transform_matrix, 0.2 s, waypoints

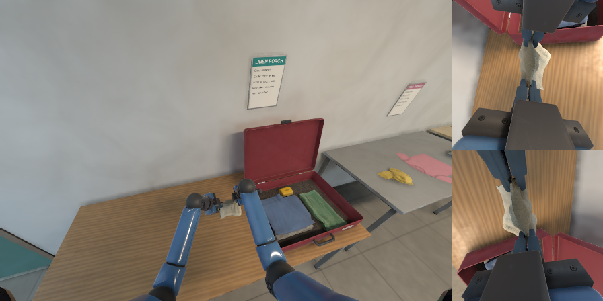R 616 -63 258, 35 11 -93, 88 29 37, 8. L 583 36 254, 43 -44 -78, -90 -22 -37, 8. Base. Head 0 38. Camera 117 2 996, 79 0 -61, 0 -100 0
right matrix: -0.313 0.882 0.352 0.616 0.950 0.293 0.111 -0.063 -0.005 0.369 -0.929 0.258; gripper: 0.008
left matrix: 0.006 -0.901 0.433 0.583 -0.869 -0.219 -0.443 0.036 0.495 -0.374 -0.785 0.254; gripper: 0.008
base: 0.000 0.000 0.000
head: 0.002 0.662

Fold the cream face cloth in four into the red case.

right matrix: -0.310 0.883 0.352 0.616 0.951 0.289 0.112 -0.064 -0.003 0.369 -0.929 0.257; gripper: 0.005
left matrix: 0.003 -0.902 0.431 0.584 -0.870 -0.214 -0.443 0.035 0.492 -0.374 -0.786 0.254; gripper: 0.004
base: 0.004 -0.011 0.000
head: -0.001 0.662
